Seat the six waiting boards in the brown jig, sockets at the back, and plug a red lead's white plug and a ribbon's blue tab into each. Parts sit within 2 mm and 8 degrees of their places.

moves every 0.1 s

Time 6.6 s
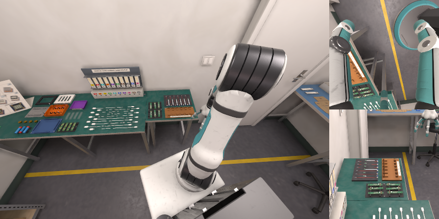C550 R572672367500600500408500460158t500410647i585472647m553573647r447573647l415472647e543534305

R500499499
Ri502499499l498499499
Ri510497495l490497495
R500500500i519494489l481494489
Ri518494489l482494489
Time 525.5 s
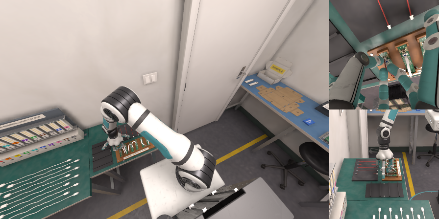C550 R411718338493599490556496417012t500486645i600467639m509511645r491510645l397466638e466572315

R501499498503503500500t500495502i511496492m503506502r497507502l490497492
R503501494506506500500t500494501m504505501r496506501l493498494
R504502492506506500500t500491500i505498496m506507500r494507500
R504502492506506500500t500489500m506508500r494508500
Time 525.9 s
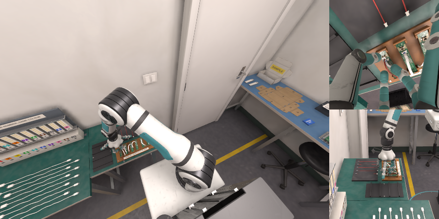C550 R411719336493600498549502413032t500476647i612463630m514519646r486519646l389464631e465571312

R504502493507506499500m505507500r495506500l497499497
R504502492507506499500i501500499r497504500
R504502493506505499500
R504502494504504499500l498499498
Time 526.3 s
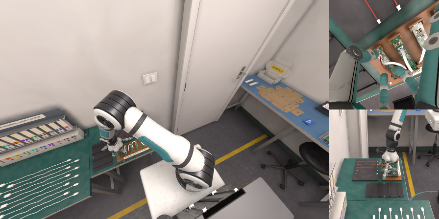C550 R413721333495600508542510410044t500470647i611464631m518524647r483524646l388463630e463570308

R503501495
R503501495501501500500i502499498l499500499
R503501496
R503502496
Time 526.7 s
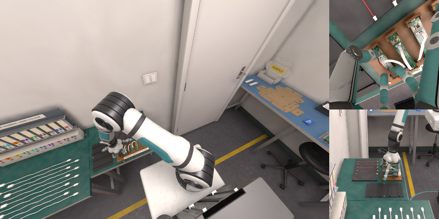C550 R413722331496599510540511409045t500470647i612463630m518525647r482524646l388464630e463570306

R502502497i501500499
R502502499
R501502500
R501503500
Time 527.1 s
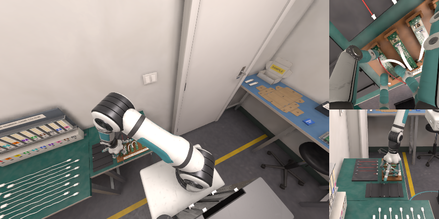C550 R413723331495599510540511409044t500470647i612464630m518525647r482524646l389464631e462571306

R502504499
R502505499t500499500
R502507499
R502509499
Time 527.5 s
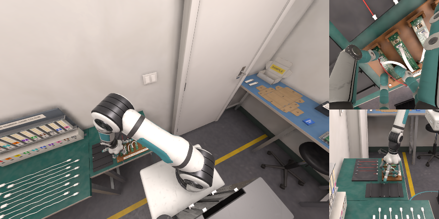C550 R413724332495599511540512409044t500471645i611464631m518525647r482524646l389464631e461572307

R503510498
R504510498t500497502
R504510498t500496503m499499500
Rt500500501i500500499m497496498r502497499l500500499
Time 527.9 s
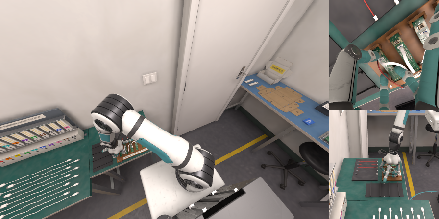C550 R412724332494599512540513409043t500472644i611464631m518525647r482524646l389464631e460572307

Rt500503499i497501502m495494497r504494497l503501502
Rt500505499i494502505m495493497r505493497l506502505
Ri495502504l505502504
Ri496501503l504501503
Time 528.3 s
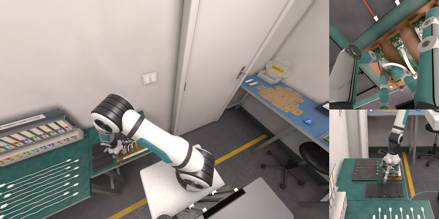C550 R412724332494599512540513409032t500474642i602467639m516518644r487518644l398467639e461572306

hold
Ri499500500l501500500
R505509496
R505511496
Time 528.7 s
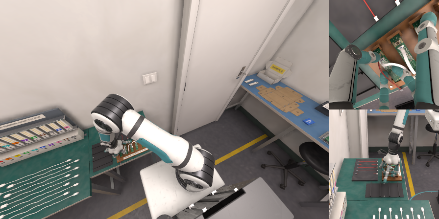C550 R412724332494599512540513409031t500474642i596469642m516517644r488517643l404469642e460572306

R505513496
hold
hold
hold
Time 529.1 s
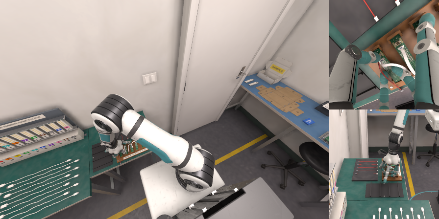C550 R412724332494599512540514409030t500475642i595469643m516516643r488517643l405469643e460573306

hold
R505508496
R506503496t500500502m498502501r499501501
R505499496m498503501r499502501
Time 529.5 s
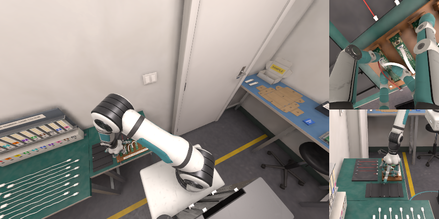C550 R412724332494599512540513409031t500474643i595469643m516517644r487517644l405469643e461572306

R505494497
R503488499t500501501i506498496r499502501l494498496
R501483502t500498501i507498495m501503501r497503502l493498495
R498478508498500499500t500498501i510497493r497503502l490497493
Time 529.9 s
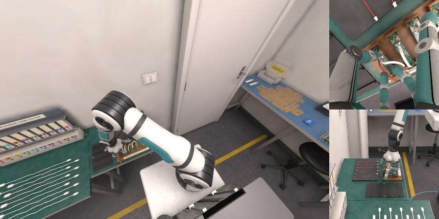C550 R413719332495599510540511409035t500472645i597468642m514520645r486520645l403468642e464568306

R495475514496501498500t500500501i511497492m501501501r499501501l489497492
R493475518494505498500t500502500i508497494m499498500r501499500l492497494
R494481515495506499500t500501501i510497491m499499501r501499501l490497491
R498491507498503499500t500503501m498497501r502497501
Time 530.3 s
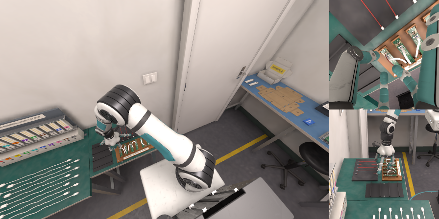C550 R410709338498600503535503406036t500472646i608465633m515520646r485520647l392465633e467565309

R501498501t500507501m498497501r503497501
Rt500505500m497496500r503496500
R501499500t500506500m496495500r504495500
Rt500502499m499498499r501498499
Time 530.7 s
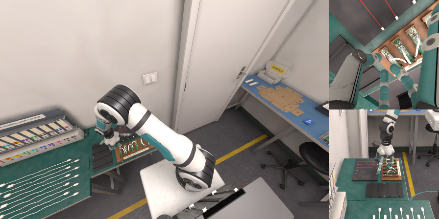C550 R410709339499600503535503406024t500479647i609465633m511516647r489516647l391465633e467566309

Rt500506498i502499498m497496498r503496498l498499498
R501497502499508500500t500503500i504499496m499499500r501499500l496499496
R500493507498520500500t500502499i503499497m498498499r502498499l497499497
R500493510498532500500t500499501i504499496m500500501r500500501l496498496
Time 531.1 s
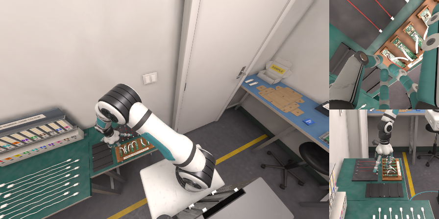C550 R410708341499600501514502401018t500483646i609465633m510514646r490514646l391465633e468566310

R502496509498544500500t500500501
R502499508499550500500t500500501
R503500508499551500500l497499497
R503502507500552500500
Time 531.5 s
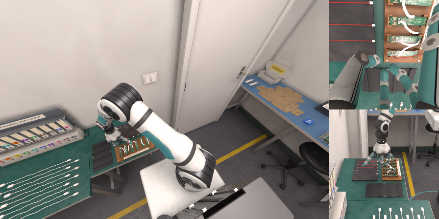C550 R411708345500600500442500418019t500483647i609465633m510514647r490514647l389464631e468566313

R503502508500552500500
R502502509500551501500
R502503510500551501500
R502504511500552501500
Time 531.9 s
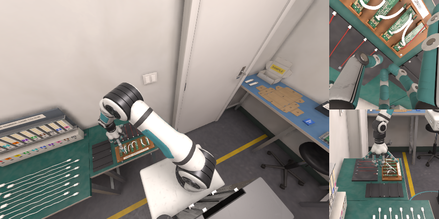C550 R411709348499600500403499474019t500483647i609465633m510514647r490514647l389464631e468568315

R501505512500552501500
R500505513500552501500
R500505514500552501500
R501507514500551501500
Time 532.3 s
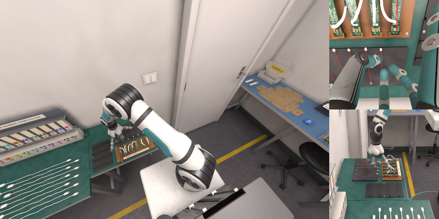C550 R411712355498600501420498560019t500483647i609465633m510514647r490514647l389464631e468571318

R500510514501550501500
R500517511501539500500
R500524506500523500500
R501520502500510501500
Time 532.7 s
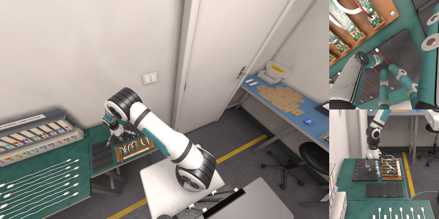C550 R410721359499600502459498591019t500483647i609465633m510514647r490514647l389464631e466579322

R502508500
R502500499
hold
hold
hold
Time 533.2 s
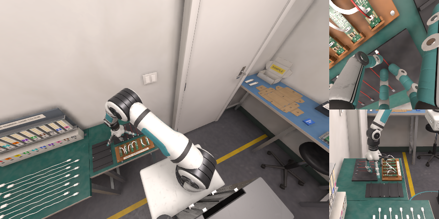C550 R410722359499600502459497591019t500483647i609465633m510514647r490514647l389464631e465580322

R501504500
R502508501500501499500
R502506501
R501502500
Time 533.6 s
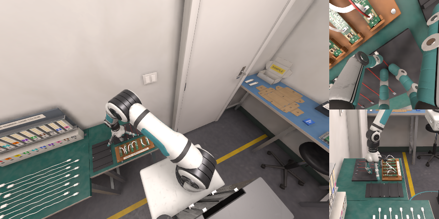C550 R411725360500600502460498592019t500483647i609465633m510514647r490514647l389464631e464582323

R501502499
R501502499
R502501498
R502500497
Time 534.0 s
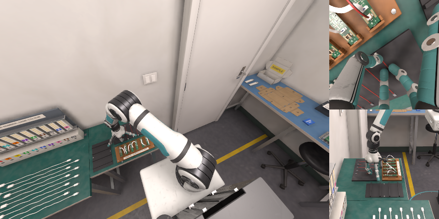C550 R411726359500600502460498592019t500483647i609465633m510514647r490514647l389464631e464583323

R503499496
R503499496
R502499496t500499500
R502499496
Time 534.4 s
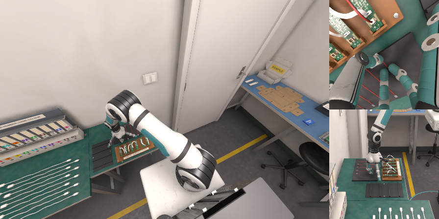C550 R411726358500600502460498592018t500483646i609465633m510514647r490514647l389464631e464582322

R502497498
R502496499
R502497498
R503498497
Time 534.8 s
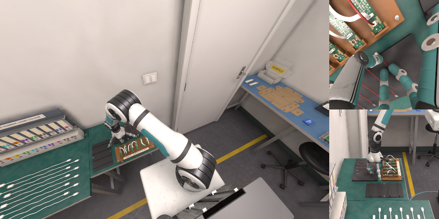C550 R412725357500600502460498592019t500482646i609465633m510514647r490514647l389464631e464581322

R503499496
R502499496
R502500497
R502501499
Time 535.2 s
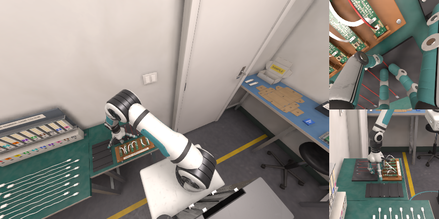C550 R412725356499600502460498592019t500482646i609465633m510514647r490514647l389464631e464581321

R501502499
R501502499t500501500m499498499r501498499l498500498
hold
R502500498t500504498i502499498m497496498r503496498l500500499
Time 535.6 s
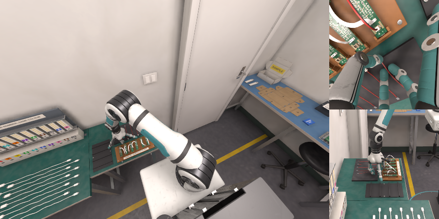C550 R412727356500600502460498592017t500483646i609465633m510513646r490513646l389464631e464581321

Rt500504498i499500501l502501502
R502499498i498500502l503501502
Ri497501502l503501502
Ri497501502
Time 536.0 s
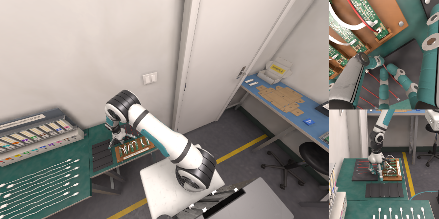C550 R413727355500600502460498592010t500486645i607465635m508510645r492510645l394466635e464581321

R501497500i497501502l506502504
R501495500i495502504l506502504
R501494500i494502504l506502504
R501495500i496501503l504501503
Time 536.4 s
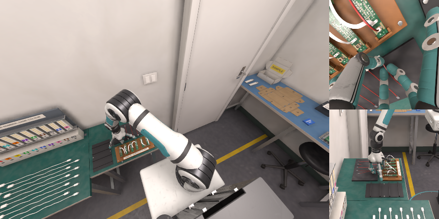C550 R413725355499600502460498592010t500487645i601467639m508510645r492510645l400468639e464580321

R500495501
R500494501i498500501
R501494501i499500500
R502494500
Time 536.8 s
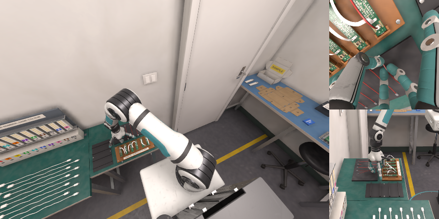C550 R412723356499600502460498592010t500487645i598468640m508510645r492510645l402468641e465579321

Ri499501500
hold
hold
R500498500t500503498i498500501m498497498r503497498l501500501
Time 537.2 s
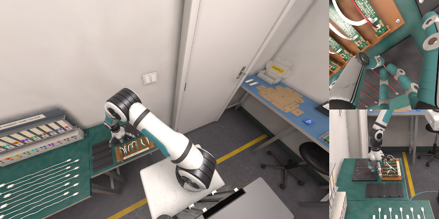C550 R412723356500600502460498592010t500487645i597469640m508510645r492510645l402468641e465579321

R501497500t500504498i496501502m497497498l503501502
R501496500i496501503r503497498
R501496500i496501503
R501496499i495502503l502501501
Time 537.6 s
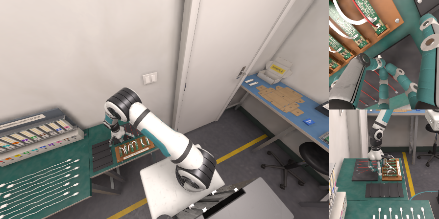C550 R412722356500600502460498592004t500490643i594469643m507508644r493508644l405469643e465578321

R501497499m498499499
Rl502501501
Rl502501501
Rm498499499
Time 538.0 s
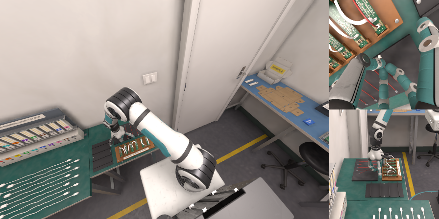C550 R412721356500600502460498592004t500491643i590471645m507508644r494508644l407470644e465578320

Rl502500501
Rt500501500r502498499l502500501
Rm497498499
Rt500502500
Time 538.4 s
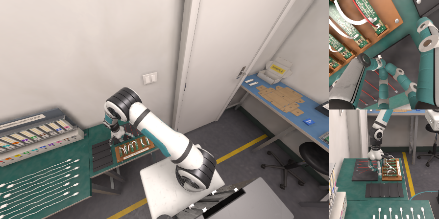C550 R412721356500600502460498592003t500491643i590471645m507507644r494507644l409470645e465578320

Rt500502499r503498498
Rm497498498
Rt500502499
Rr503498499
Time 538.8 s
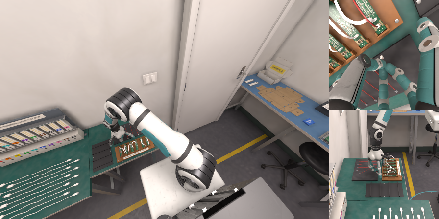C550 R412721356500600502460498592001t500492642i590471645m506506644r494506644l409470645e465578320

hold
Rm497499499
hold
hold
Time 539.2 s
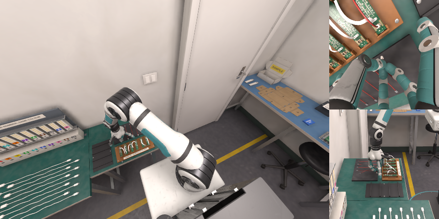C550 R412721356500600502460498592000t500493642i590471645m506506644r494506644l409470645e465578320

hold
R501492500m497498499
R501484500
R502473499r503498498
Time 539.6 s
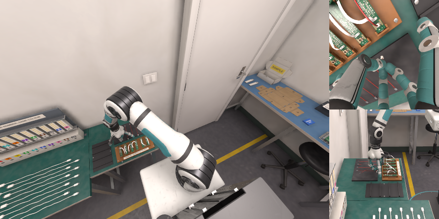C550 R412719356499600502460498592000t500493643i590471645m506505644r494505644l409470645e466575320

R502466499500496500500
R503467497500482500500
R504474495500467500500
R505483494499457499500
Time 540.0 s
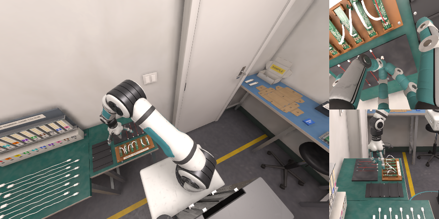C550 R413705355499600502437497577000t500493643i590471645m506505644r494505644l409470645e471566317

R505490494499452499500
R505494493499450499500
R505496493500450499500
R505498491500450500500
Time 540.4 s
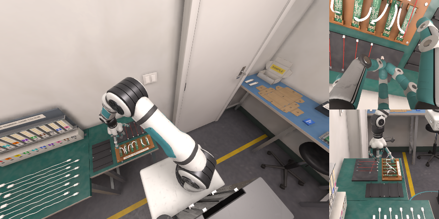C550 R415702352499600500401499513000t500493643i590471645m506505644r494505644l409470645e473563315

R504498490499450500500
R504498490499451500500
R504499490498451500500
R503500489498450501500
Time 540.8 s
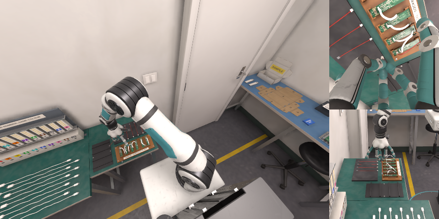C550 R416702348500600498419499441000t500493643i590471645m506505644r494505644l409470645e473562314

R503501488497450501500
R503502487497450500500
R503503487498452499500
R503506489498462499500
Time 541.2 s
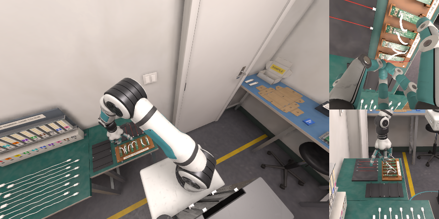C550 R417703342503600495482495402000t500493643i590471645m506505644r494505644l409470645e472562312

R503509492499473499500
R503515495499486500500
R503520497500495500500
R503522498
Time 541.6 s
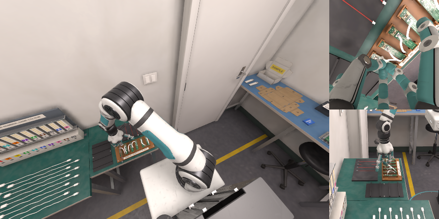C550 R418709340505600494508494401000t500493643i590471645m506505644r494505644l409470645e469566313

R503521497
R502512498
hold
R502499499
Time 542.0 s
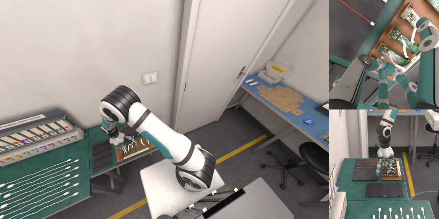C550 R418716339505600495508494401000t500493643i590471645m506505644r494505644l409470645e466570314

hold
hold
hold
hold
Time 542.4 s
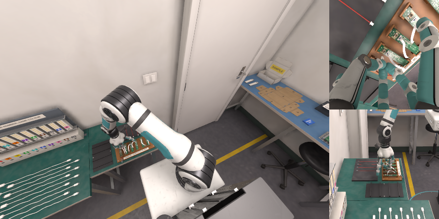C550 R418716339505600495508494401000t500493643i590471645m506505644r494505644l409470645e466570314

R503499501501499500500
R504500502502498500500
R504500502503497500500
R504500502504497499500
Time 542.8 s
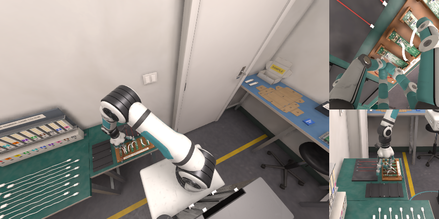C550 R419717340506600497511497401000t500493643i590471645m506505644r494505644l409470645e466570314

R505500501504497499500
R505501501503497500500
R503501500502499500500
R501501499
